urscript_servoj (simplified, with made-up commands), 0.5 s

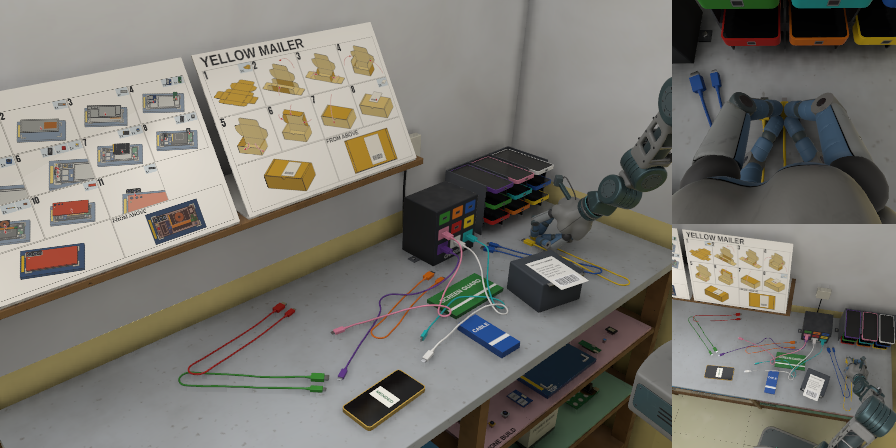R joints 31 -11 42 118 -22 -18 104, 700 -143 21, 68 13 -72, -37 -79 -49, 10, tips 0 -16 156, 14 0 155, 0 14 155, -13 0 155. Torso joints 578. Base. Camera -368 1014 854, 78 -41 -47, -47 -88 -1
servoj([0.5496, -0.1910, 0.7323, 2.0592, -0.3889, -0.3135, 1.8171])
rq_move(238)
set_thumb([0.000, -0.016, 0.156])
set_index([0.014, 0.000, 0.155])
set_middle([0.000, 0.014, 0.155])
set_ring([-0.013, 0.000, 0.155])
set_torso([0.578])
set_base([0.000, 0.000, 0.0000])

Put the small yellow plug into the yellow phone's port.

servoj([0.5454, -0.1888, 0.7558, 2.0428, -0.3876, -0.3200, 1.8167])
rq_move(232)
set_thumb([0.000, -0.018, 0.157])
set_index([0.017, 0.000, 0.158])
set_middle([0.000, 0.018, 0.158])
set_ring([-0.018, 0.000, 0.158])
